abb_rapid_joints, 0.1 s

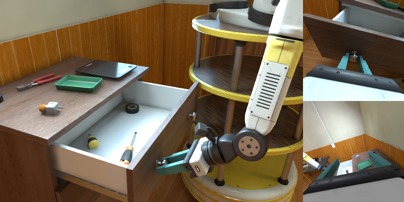R joints 38 30 -1 135 93 72 12, 540 -191 473, 69 70 -19, 70 -71 -6, 110. L joints 50 82 2 79 74 50 17, 595 358 53, 58 -58 -57, -71 -71 0, 34. Camera 833 886 547, -32 -84 -44, -94 35 0
T_ROB_R: MoveAbsJ [37.6,30.0,-1.4,135.4,93.1,72.3,12.1], vmax, fine, tool0;
T_ROB_R: g_MoveTo 110.0;
T_ROB_L: MoveAbsJ [49.7,82.2,1.7,78.6,73.9,50.3,16.8], vmax, fine, tool0;
T_ROB_L: g_MoveTo 34.1;

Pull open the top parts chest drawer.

T_ROB_L: MoveAbsJ [50.3,82.0,1.3,78.7,73.5,50.9,16.7], vmax, fine, tool0;
T_ROB_L: g_MoveTo 60.1;
